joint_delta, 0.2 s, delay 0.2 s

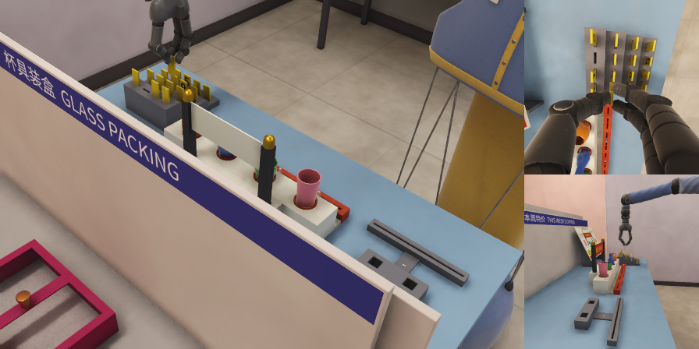R joints 119 58 -129 97 -75 12 -69, 750 -529 194, 0 -1 -100, -97 -26 1, 0, tips 0 -12 176, 15 10 178, -15 11 178. Torso joints 693. Base. Camera 1329 680 942, -45 -61 -65, -83 56 6

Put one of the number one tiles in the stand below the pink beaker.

R506482528603493497619500t500509496i500492496m500493497 B500500500
